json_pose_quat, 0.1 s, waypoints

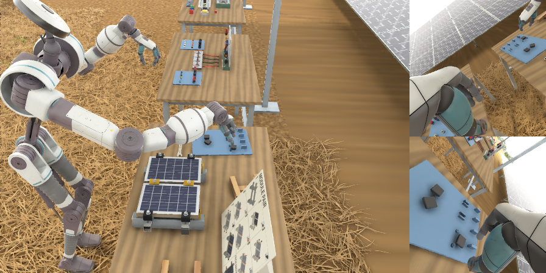R 940 19 104, 42 -7 -90, 18 98 1, 26, tips 21 26 154, 22 91 155, 8 54 93. L 444 524 290, 0 1 -100, -100 0 0, 40, tips 21 -28 153, 33 -89 155, 9 -88 155. Base. Camera 801 -1632 1232, 0 83 -56, 100 2 2
{"right": {"position": [0.940, 0.019, 0.104], "rotation": [0.218, 0.091, 0.972, -0.017], "gripper": 0.026, "thumb": [0.021, 0.026, 0.154], "index": [0.022, 0.091, 0.155], "middle": [0.008, 0.054, 0.093]}, "left": {"position": [0.444, 0.524, 0.290], "rotation": [0.004, -0.706, 0.708, 0.001], "gripper": 0.040, "thumb": [0.021, -0.028, 0.153], "index": [0.033, -0.089, 0.155], "middle": [0.009, -0.088, 0.155]}, "base": [0.000, 0.000, 0.000]}

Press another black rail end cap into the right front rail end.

{"right": {"position": [0.951, 0.051, 0.086], "rotation": [0.258, 0.055, 0.965, -0.015], "thumb": [0.021, 0.026, 0.153], "middle": [0.008, 0.054, 0.092]}, "left": {"position": [0.445, 0.523, 0.290], "index": [0.034, -0.089, 0.155]}, "base": [0.000, 0.000, 0.001]}
